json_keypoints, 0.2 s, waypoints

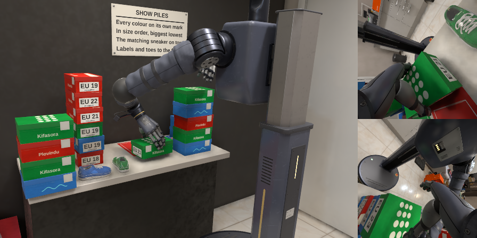R 395 -55 378, 19 32 -93, -94 33 -8, 96, tips 15 -26 115, 21 119 116, 4 119 118, -12 120 114, -28 115 94. L 476 177 66, 12 -40 -91, 99 7 9, 96, tips 17 14 121, 21 -113 120, 4 -109 124, -13 -108 121, -27 -101 104. Base. Camera -664 855 508, 78 -57 -23, -58 -81 4
{"right": {"points": [371.4, -93.3, 489.6, 449.1, -74.1, 383.0, 340.0, -35.9, 373.5], "thumb": [15.1, -25.5, 115.0], "index": [20.9, 119.2, 116.0], "middle": [4.0, 118.8, 117.8], "ring": [-12.3, 119.8, 113.7], "little": [-28.0, 115.4, 93.9]}, "left": {"points": [462.5, 225.7, 175.3, 533.9, 181.5, 71.7, 418.7, 173.4, 60.8], "thumb": [16.5, 14.1, 121.2], "index": [21.1, -112.7, 119.9], "middle": [4.0, -108.7, 124.0], "ring": [-12.7, -107.9, 120.9], "little": [-26.9, -101.3, 103.9]}, "base": [0.0, 0.0, 0.000]}

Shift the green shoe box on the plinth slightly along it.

{"right": {"points": [371.4, -93.9, 489.5, 449.2, -74.8, 383.0, 340.1, -36.5, 373.4], "thumb": [14.5, -25.4, 115.2], "index": [20.8, 119.0, 115.5], "middle": [4.1, 118.8, 117.6], "ring": [-12.1, 120.0, 114.1], "little": [-28.3, 116.6, 93.3]}, "left": {"points": [443.2, 221.2, 180.6, 523.3, 199.4, 76.8, 416.8, 158.7, 66.2], "thumb": [12.5, 3.9, 123.3], "index": [20.7, -104.2, 123.0], "middle": [4.7, -103.1, 124.5], "ring": [-11.7, -103.9, 121.9], "little": [-27.6, -104.1, 102.1]}}
